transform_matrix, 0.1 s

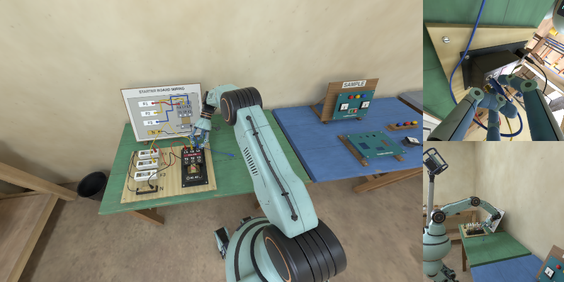R 489 103 85, -55 49 -68, -57 37 73, 27, tips 0 28 102, 16 9 146, -16 9 146. Base. Head -20 53. Camera 42 185 718, 56 -20 -80, -34 -94 0
matrix: -0.608 -0.572 -0.550 0.489 -0.790 0.372 0.487 0.103 -0.074 0.731 -0.679 0.085; gripper: 0.027; thumb: 0.000 0.028 0.102; index: 0.016 0.009 0.146; middle: -0.016 0.009 0.146
base: 0.000 0.000 0.000
head: -0.345 0.927

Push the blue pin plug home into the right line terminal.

matrix: -0.608 -0.572 -0.550 0.489 -0.790 0.372 0.487 0.103 -0.074 0.731 -0.679 0.097; gripper: 0.026; index: 0.016 0.009 0.145; middle: -0.015 0.009 0.147
